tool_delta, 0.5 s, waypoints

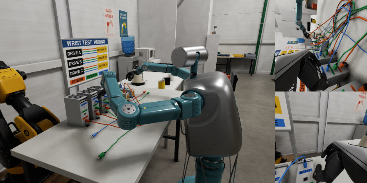R -104 390 1597, -55 79 -25, -50 -7 87, 15, tips 17 26 107, 17 68 108, 6 44 73. L -241 357 1034, -65 74 19, -30 -1 -95, 15, tips 17 -26 106, 17 -68 108, 6 -43 74. Base. Camera 530, 0 30 95, 100 2 0

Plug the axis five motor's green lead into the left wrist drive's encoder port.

R479500456501461480501t500500500i500501500m500500500 L518585485472499470501t500500500i500500500m500500500 B500500500
